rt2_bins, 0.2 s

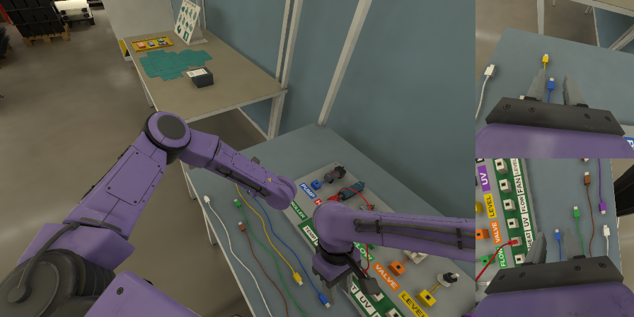R 327 -125 113, -26 -37 -89, -82 57 0, 36. L 567 217 76, 46 66 -59, 82 -57 0, 36. Base. Camera 122 36 693, 61 30 -73, 45 -89 0

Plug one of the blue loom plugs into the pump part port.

0 128 128 120 125 129 128 158 128 127 114 138 121 129 158 128 128 128
